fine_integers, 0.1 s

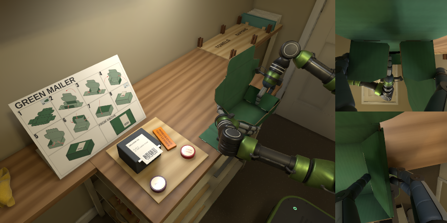R 541 -121 45, 6 -11 -99, -6 -99 11, 38, tips 0 -54 144, 12 2 144, -12 2 143. L 554 98 51, -1 -92 -39, 99 -6 9, 126, tips 0 99 129, 12 -86 139, -12 -90 136. Base. Camera 317 808 720, 49 -54 -68, -74 -68 1
54121,-12097,4503,30268,-923,952,3840,0,-5382,14429,1152,151,14428,-1152,185,14317,55380,9755,5114,15747,13989,-9371,12610,0,9927,12945,1152,-8596,13918,-1151,-9034,13560,0,0,0

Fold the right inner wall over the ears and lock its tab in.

54142,-12012,4559,30287,-912,950,2309,0,-5218,14452,1151,-311,14205,-1152,-194,14123,55348,9786,5118,15761,13988,-9378,12610,0,9652,13163,1151,-8197,14136,-1151,-8630,13763,7,12,-2
